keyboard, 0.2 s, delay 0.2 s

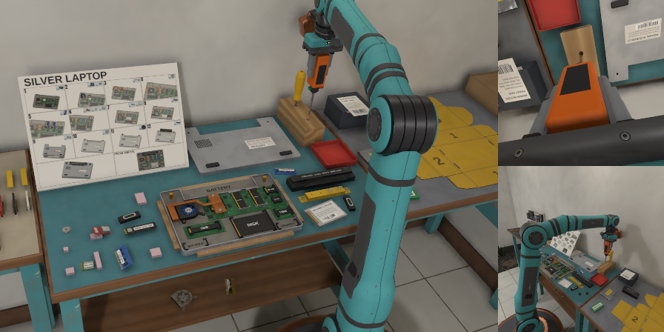R 288 752 1447, 0 100 0, -92 0 -40, 42. Camera 994, 7 62 79, 99 -11 0

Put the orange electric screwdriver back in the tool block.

> f12 x17
